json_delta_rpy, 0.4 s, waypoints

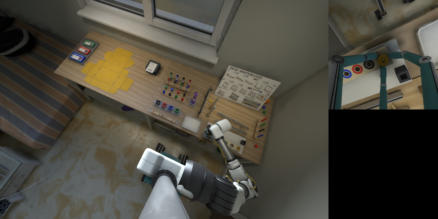R 403 -226 50, 0 0 -100, 83 56 0, 32, tips 0 -23 199, 20 11 199, -19 11 200. Base. Camera 25 15 1255, 33 16 -93, 42 -91 0

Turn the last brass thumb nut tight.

{"arm": {"position": {"x": 0.0, "y": -0.1, "z": 0.0}, "rotation": {"roll": 0.0, "pitch": 0.1, "yaw": 61.5}, "grip": 0.19, "thumb": {"thumb_x": 0.0, "thumb_y": 0.5, "thumb_z": 0.0}, "index": {"index_x": 0.0, "index_y": 0.1, "index_z": -0.1}, "middle": {"middle_x": -0.1, "middle_y": 0.1, "middle_z": 0.0}}, "base": {"forward": 0.2, "left": -0.1, "turn_left": 0.0}}
